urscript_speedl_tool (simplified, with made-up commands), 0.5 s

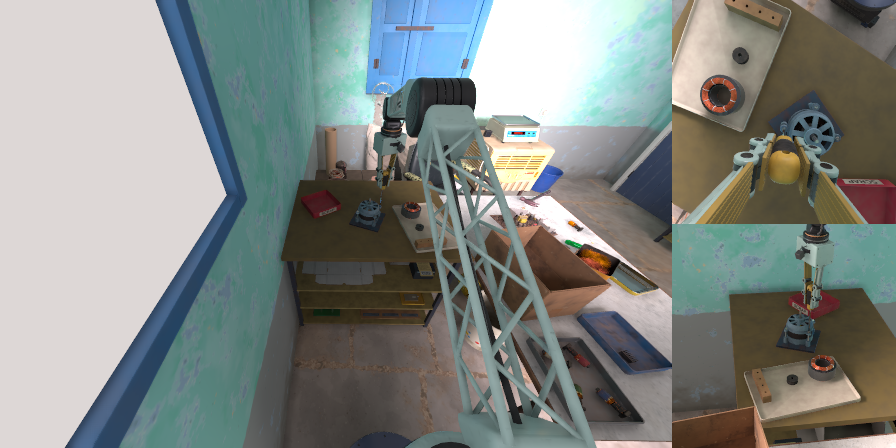R 236 612 1018, 0 100 0, -92 0 -40, 29. Base. Camera 837, 0 66 75, 100 0 0

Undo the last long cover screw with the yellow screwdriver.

speedl(in_tool([0.000, 0.000, 0.001, 0.01, 0.00, 1.54]), a=5)
rq_move(255)
set_base([0.000, 0.000, 0.000])
